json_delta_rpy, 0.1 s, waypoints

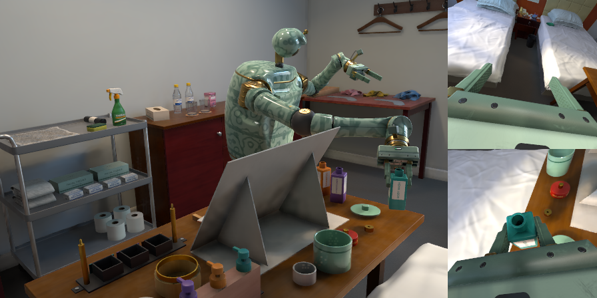R 700 -489 122, 18 -78 -60, -97 -23 0, 43. L 458 349 333, 88 -26 -40, -28 -96 0, 110. Base. Camera 827 -1645 534, -51 82 -27, 86 52 -4

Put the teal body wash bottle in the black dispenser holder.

{"right": {"position": {"x": -18.5, "y": -22.3, "z": 62.4}, "rotation": {"roll": 0.0, "pitch": -0.2, "yaw": 0.3}, "grip": 0.34}, "left": {"position": {"x": -0.1, "y": -0.1, "z": 0.3}}, "base": {"forward": -0.1, "left": 0.0, "turn_left": 0.0}}
